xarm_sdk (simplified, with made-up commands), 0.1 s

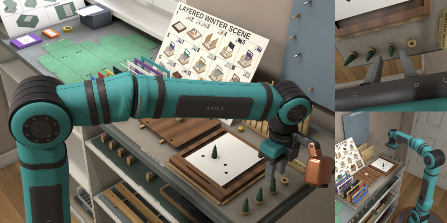R 647 -113 84, 0 0 -100, 96 29 0, 36. Base. Camera 61 -754 875, 33 74 -58, 91 -40 -1
arm.set_servo_cartesian([646.8, -112.8, 83.5, -180.0, 0.2, 106.6])
arm.set_gripper_position(281)
base.move(0.0, 0.0, 0.0)

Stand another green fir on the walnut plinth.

arm.set_servo_cartesian([646.8, -112.7, 48.6, -180.0, 0.2, 106.6])
base.move(0.1, 0.0, 0.0)
